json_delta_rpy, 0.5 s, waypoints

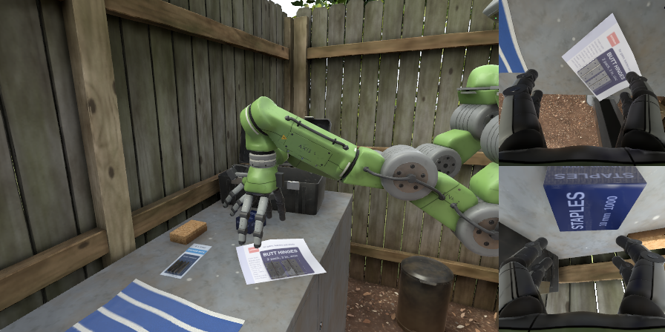R 754 57 69, 58 -9 -81, 20 98 4, 102, tips 18 -59 147, 18 59 146, -18 59 146, -18 -59 146. L 559 303 127, 0 0 -100, 0 -100 0, 126, tips 18 74 147, 18 -74 147, -18 -74 147, -18 74 147. Camera 292 887 427, 45 -86 -23, -89 -45 -3

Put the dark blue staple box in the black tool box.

{"right": {"position": {"x": -26.2, "y": 10.8, "z": 8.4}, "rotation": {"roll": -0.3, "pitch": 2.5, "yaw": -0.5}, "thumb": {"thumb_x": 0.0, "thumb_y": -0.1, "thumb_z": 0.0}, "index": {"index_x": 0.0, "index_y": -0.1, "index_z": -0.2}, "middle": {"middle_x": 0.0, "middle_y": -0.1, "middle_z": -0.2}, "ring": {"ring_x": 0.0, "ring_y": 0.1, "ring_z": -0.2}}, "left": {"position": {"x": 0.3, "y": 0.1, "z": -0.6}, "rotation": {"roll": 0.1, "pitch": 0.0, "yaw": 0.0}}}
